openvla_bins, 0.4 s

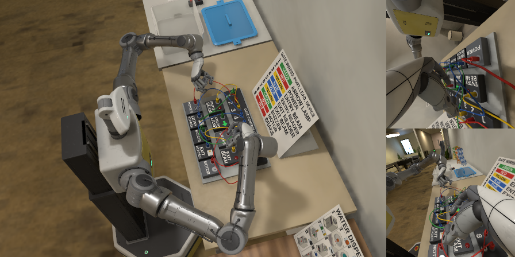R 141 37 1556, -60 33 73, 17 -83 53, 17, tips 16 27 122, 17 75 124, 7 47 80, -11 43 72. L 78 -205 1867, 69 65 32, 52 -75 41, 19, tips 16 -26 122, 17 -75 124, 6 -47 80, -11 -43 71. Base. Camera 2399, -13 -55 -83

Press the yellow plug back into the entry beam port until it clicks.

128 128 128 128 128 128 43 128 128 128 128 128 128 128 128 128 128 128 128 112 82 80 128 128 128 44 128 128 128 128 128 128 128 128 128 128 128 128 128 128 128
